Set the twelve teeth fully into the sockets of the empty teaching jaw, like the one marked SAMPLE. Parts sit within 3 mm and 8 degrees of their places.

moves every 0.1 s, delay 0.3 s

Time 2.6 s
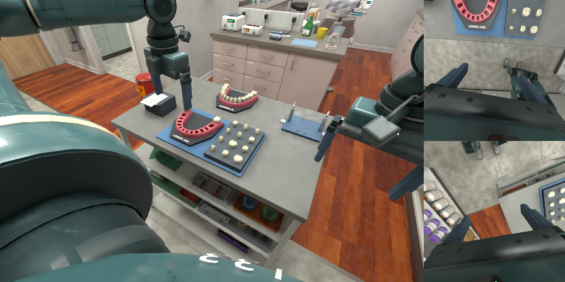C543 R564573302500600500426500567110e607534242 L474571364500600500575500433110e411516324 E542543

hold
B500501501
B501503502
B503507504
B505511507
B506514509
B506517511
B507520513
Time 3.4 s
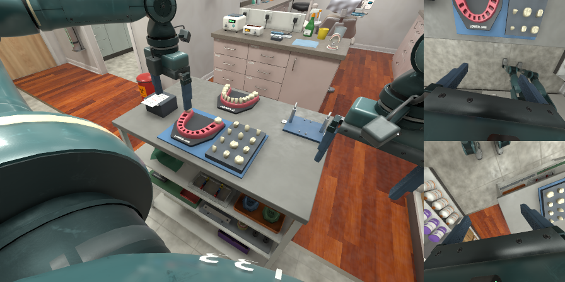C543 R564573302500600501426499567110e606534244 L474571364500600501575500433110e410516324 E542543

B509523515
B510526517
B511528519
B512530520
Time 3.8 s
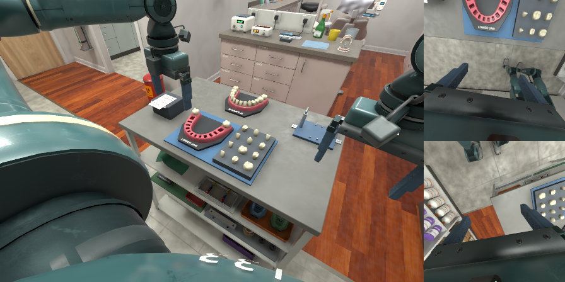C543 R564573302500600501426499567110e606534245 L474571364500600501575500433110e409516325 E542543

B513533521
B513535522
B513536524
B514537525
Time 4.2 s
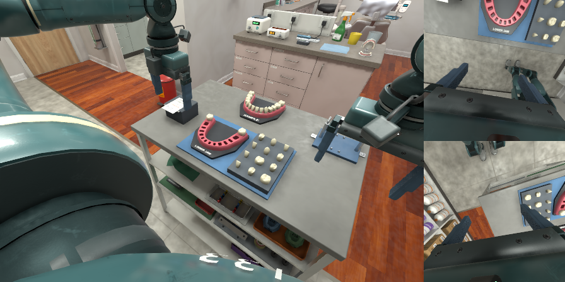C543 R564573302500600501426499567110e607534243 L474571364500600501575500433110e411516324 E542543

B514538525
B515539525
B515539526
B515539526
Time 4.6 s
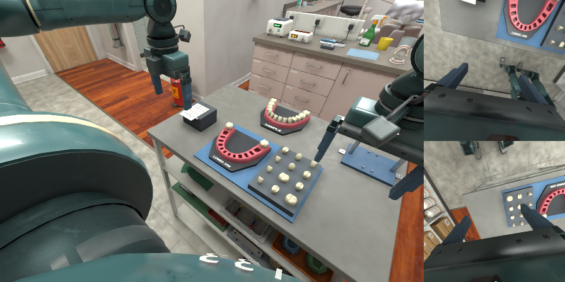C543 R564573302500600500426500567110e606534245 L474571364500600501575500433110e409516325 E542543

B515539525
B514539525
B514538525
B514536524
